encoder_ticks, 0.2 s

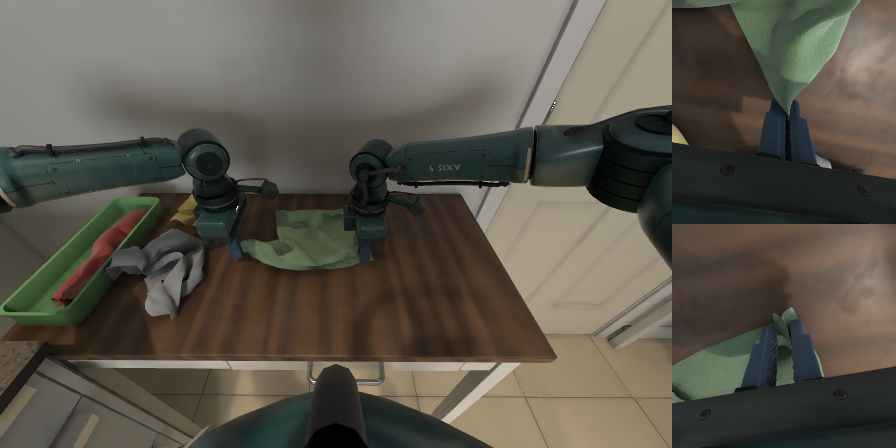R joints 97 19 -110 86 -81 73 -29, 489 -59 864, 0 0 -100, -100 -7 0, 14. L joints 95 44 -102 100 92 -82 -34, 473 197 888, 1 1 -100, -100 0 -1, 2. Torso joints 346. Base. Head 0 42. Camera 112 0 1281, 74 0 -67, 0 -100 0
3157,2262,801,3025,1123,2884,1714,14,3132,2545,892,3184,3091,1120,1658,2,346,0,0,2048,2048,2525

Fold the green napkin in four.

3151,2256,798,3011,1125,2887,1707,10,3132,2544,892,3182,3091,1120,1656,3,346,0,0,2048,2048,2525
